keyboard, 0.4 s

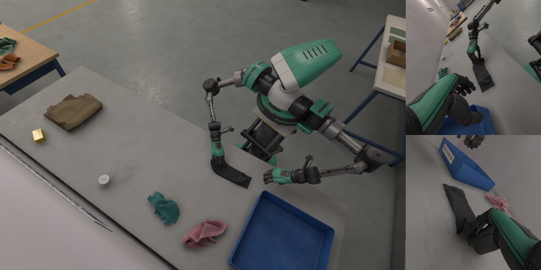R 158 1137 597, 4 98 -21, 19 -21 -96, 9, tips 16 38 122, 21 61 125, 4 62 124, -12 58 122, -27 59 109. L 414 988 413, -1 100 -1, 90 0 -43, 52, tips 15 -13 124, 21 -81 125, 4 -81 125, -13 -81 121, -27 -83 109. Base. Camera 1161, 4 82 57, 100 -5 0

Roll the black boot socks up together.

R> d3 r21 s6 i9 q4 j2 x9 index 0 -1 0 middle 0 -2 0 ring 0 -2 0 little 0 -1 0 L> x1
